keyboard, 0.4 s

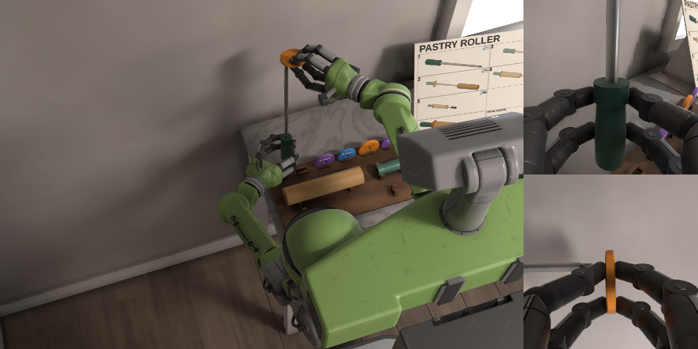R 49 1282 1044, -79 11 60, 0 -98 18, 1, tips 18 -9 145, 18 9 146, -18 9 146, -18 -8 146. L 18 1578 997, 51 16 84, 86 -8 -51, 22, tips 18 19 145, 18 -19 146, -18 -19 146, -18 19 146. Base. Camera 1710, -3 87 50, 100 3 0

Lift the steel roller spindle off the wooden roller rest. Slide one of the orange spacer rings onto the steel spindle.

R> a9 f2 s4 x1 L> x15
